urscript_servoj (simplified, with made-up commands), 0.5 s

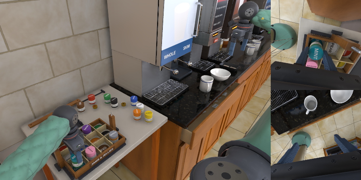R joints 147 89 -120 123 -74 111 -143, 508 -538 329, 0 0 -100, 0 -100 0, 110. L joints 80 79 -84 127 87 -89 -31, 574 415 76, 0 0 -100, 98 18 0, 42. Torso joints 687. Base. Camera 6 503 717, 70 -48 -53, -58 -82 -2
right: servoj([2.5689, 1.5490, -2.1027, 2.1383, -1.2927, 1.9458, -2.5045])
right: rq_move(0)
left: servoj([1.4018, 1.3737, -1.4590, 2.2250, 1.5112, -1.5472, -0.5436])
left: rq_move(157)
set_torso([0.687])
set_base([0.000, 0.000, 0.0000])

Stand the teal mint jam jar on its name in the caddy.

right: servoj([2.5723, 1.5461, -2.0998, 2.1355, -1.2877, 1.9503, -2.5036])
left: servoj([1.4478, 1.3739, -1.5453, 2.2245, 1.4921, -1.5080, -0.5408])
left: rq_move(171)
set_torso([0.683])
set_base([0.000, 0.000, -0.0002])
